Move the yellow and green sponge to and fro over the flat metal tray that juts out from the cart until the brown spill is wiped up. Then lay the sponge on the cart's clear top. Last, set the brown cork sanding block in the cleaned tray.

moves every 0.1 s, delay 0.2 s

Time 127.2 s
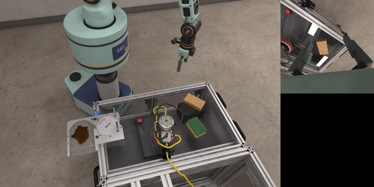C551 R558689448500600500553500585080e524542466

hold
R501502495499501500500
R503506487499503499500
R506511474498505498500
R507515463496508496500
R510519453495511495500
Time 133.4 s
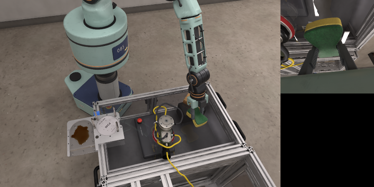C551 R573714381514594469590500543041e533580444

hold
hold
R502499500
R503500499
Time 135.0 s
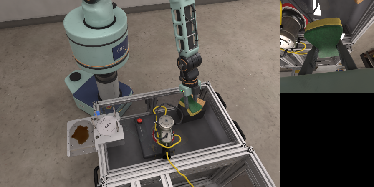C551 R554692383520594472582500557041e517554438

R443491478501488500500
R443494478501488500500
R443496478500487500500
R443499479500487500500
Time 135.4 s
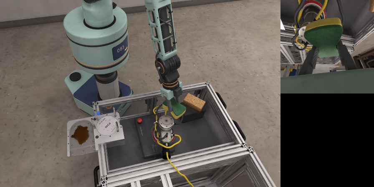C551 R536689376523594475574500568041e494547422

R442501480500487500500
R442502480501487500500
R442504481501486500500
R442505482500486499500
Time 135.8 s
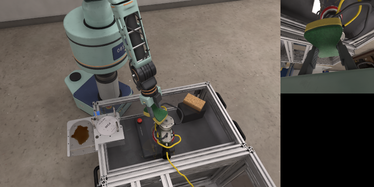C551 R514689368527594479561500579041e469548410

R442507483500487499500
R441508484500487500500
R441510486500487500500
R441512488500487500500
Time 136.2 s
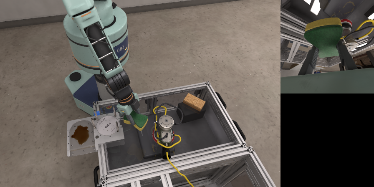C551 R492692361530594485546500589041e441553404

R441514489500488500500
R441516491500488500500
R442519493500489500500
R442521494500489499500
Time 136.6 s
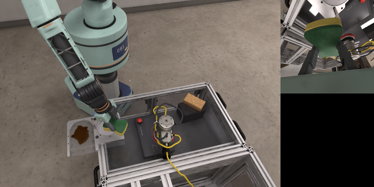C551 R470697357532594490531500595041e416562405

R443524497500490500500
R445527499500490500500
R450529502500491500500
R456531504500493500500
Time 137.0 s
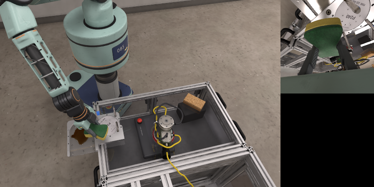C551 R449706356534594494517500599041e396575409

R465531505500495500500
R475529505
R486525504
R493519504
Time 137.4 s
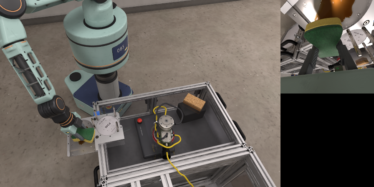C551 R435718358534594497509500600041e386587412

R497511502
hold
R501501500
R501500500
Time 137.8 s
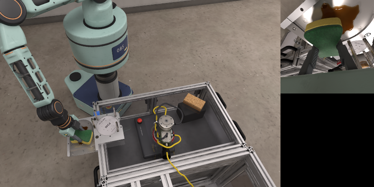C551 R433722358534594497510500600041e385591412

R501499500
R501499500
hold
R499499501
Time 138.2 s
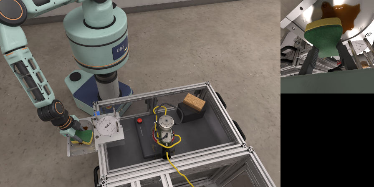C551 R433722358534594497510500600041e386591412

hold
hold
hold
R503507501
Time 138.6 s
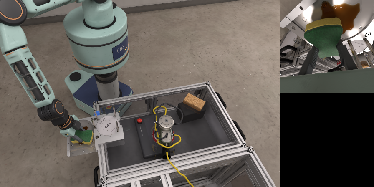C551 R433722358534594497510500600041e386591412

R506514501
R506517501500499500500
R503514501
R500508510500494500500
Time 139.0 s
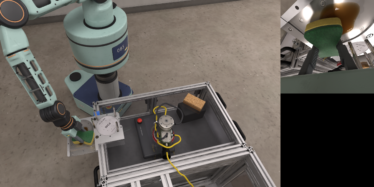C551 R435726359534594497509500600041e387594411

R499504521500489500500
R497502532500485500500
R495502536500485500500
R493502534501489500500
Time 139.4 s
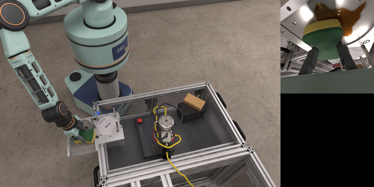C551 R434728366534594501495500600041e385595412

R491502528501496500500
R487502516501506500500
R484501502501515500500
R487501485501520500500
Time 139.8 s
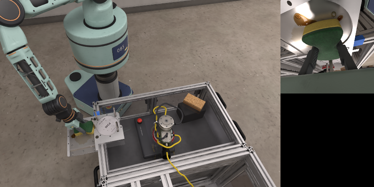C551 R431728374534594503492500600041e381593415

R493501473500521501500
R500501465500522501500
R505501464500522500500
R506501467500522500500
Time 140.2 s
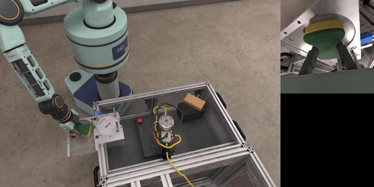C551 R429728366533594494517500598041e383592414

R505501476500522500500
R500501492500522500500
R495501510499522500500
R490501525499522500500
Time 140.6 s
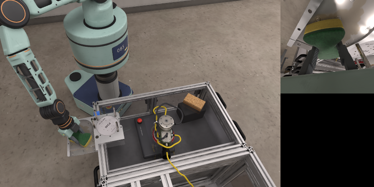C551 R430728357531594486544499590041e389591410

R489501533500522501500
R490501534501522500500
R494501531501522500500
R499501522500522500500
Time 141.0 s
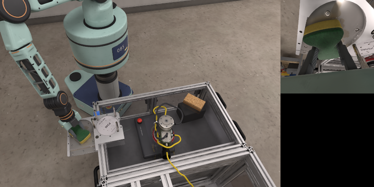C551 R427728367526594477567500574041e392583409

R504501511500522500500
R501501493501522500500
R496501478501522500500
R491501466501522500500
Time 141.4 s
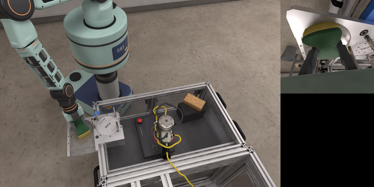C551 R427728372518594471585500553041e398580406

R490501463500521500500
R495501467500518500500
R502501476500514500500
R510501495500508501500
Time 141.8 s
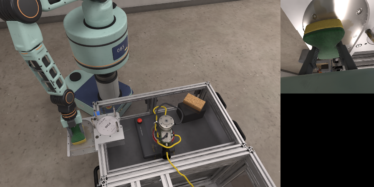C551 R424728359511594468596499529041e406581402

R513501514
R513501531500501500500
R509501539
R505501537
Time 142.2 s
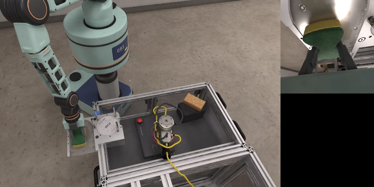C551 R428728364508594467597500522041e411579400

R502501528500499500500
R500501511500495500500
R499502495501491500500
R500502480501488500500
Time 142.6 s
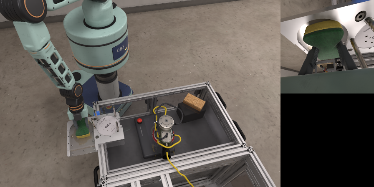C551 R429728372508594466597500524041e409579401

R502501472500488500500
R502501478500491500500
hold
hold
